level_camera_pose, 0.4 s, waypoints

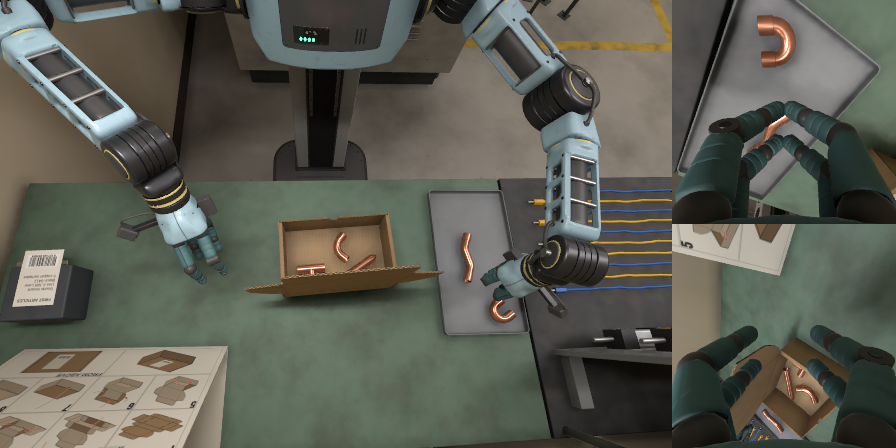R -188 598 124, 23 84 -50, -35 55 76, 46, tips 19 -31 131, 19 32 131, -19 31 131, -19 -31 131. L 389 693 106, 0 100 0, -85 0 -53, 0, tips 19 7 131, 19 -6 131, -19 -7 131, -19 6 131. Base. Camera 795, 6 95 31, 100 -6 0
R453649281523584450465555576046t500500500i500500500m500500500r500500500 L597673277500600500415500447000t500500500i500500500m500500500r500500500 B500500500

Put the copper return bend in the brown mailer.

R453650281523584450465555576047 L609676263502600495423498436062t500533500i500467500m500467500r500533500
